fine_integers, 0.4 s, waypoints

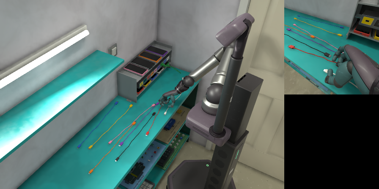R 379 40 854, -22 49 -84, 91 41 0, 14, tips 17 26 106, 17 68 107, 7 43 74, -10 40 66, -22 39 59. Base. Camera -466 1209 2165, 52 -57 -64, -73 -68 1
37887,4008,85432,-14334,-22095,-4245,1401,1731,2646,10616,1747,6754,10725,665,4340,7450,-1011,3998,6623,-2156,3891,5949,0,0,0

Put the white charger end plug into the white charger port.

40130,-2178,89974,-19725,-18642,-5604,1427,1747,2653,10628,1746,6768,10732,666,4341,7461,-1019,4026,6583,-2115,3912,5923,-20,7,-1
